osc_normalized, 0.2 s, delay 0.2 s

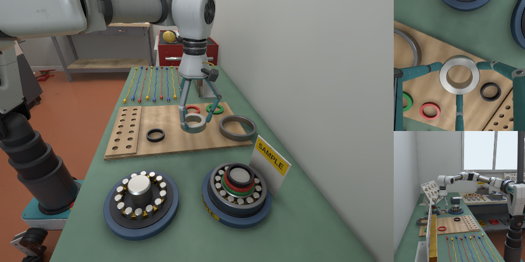R 678 -95 952, 1 0 -100, -100 -2 -1, 77, tips 0 -44 199, 39 22 199, -39 23 200. Base. Camera 657 -576 1270, 5 80 -60, 100 -4 3

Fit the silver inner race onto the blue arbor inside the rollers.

[-0.141, -0.253, -0.004, -0.006, 0.010, 0.014, 0.29, 0.000, 0.000, 0.000, 0.000, 0.000, 0.000, 0.000, 0.000, 0.000, 0.000, 0.000, 0.000]
